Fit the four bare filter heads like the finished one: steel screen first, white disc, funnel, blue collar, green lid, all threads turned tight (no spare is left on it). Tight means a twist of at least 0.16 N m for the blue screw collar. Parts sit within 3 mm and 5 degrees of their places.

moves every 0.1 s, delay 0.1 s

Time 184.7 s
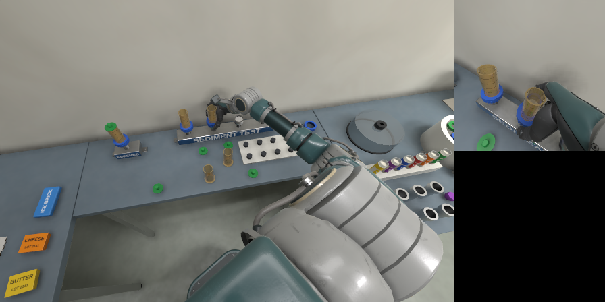C558 R485653383462591483459500591060t514509624i523584625m506584626r490540565l478539559e568608307 E462558

hold
hold
hold
hold
Rt501505500i500495500m500495500
R500499498500501499500
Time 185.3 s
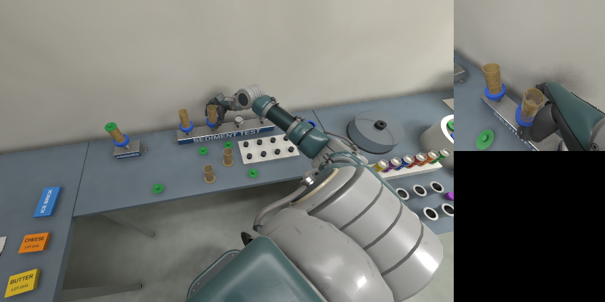C558 R485653384462590481455499589058t515510624i523583626m506583626r491541566l479539559e568608308 E462558

Rt501500500i500495500m500495500
Rt500499500i500495500m500494500
Ri500495500m500494500
R500499499500502500500i500495500m500494500
R500499498500510500500i500495500m500499499
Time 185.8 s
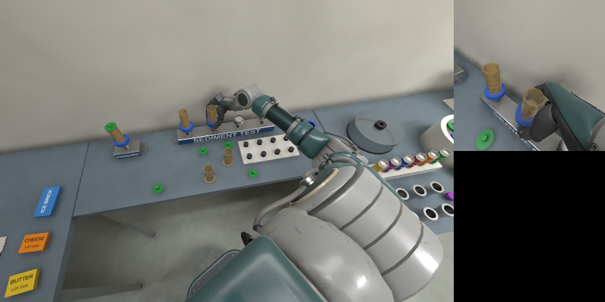C558 R485653384462591482457500590050t515510624i523574626m506575626r491541566l479539559e568608308 E462558

R501500496500520500500t500501500i500499500m500498499
R501500495500531500500t500508499i500497499m500495498l500500499
R502500496499539500500t501515499i499494499m500492498r499500497l500500498
R502500496499546500500t501518498i499491498m500489497l501500497
R502500495500551500500t501516498i499491498r500500497
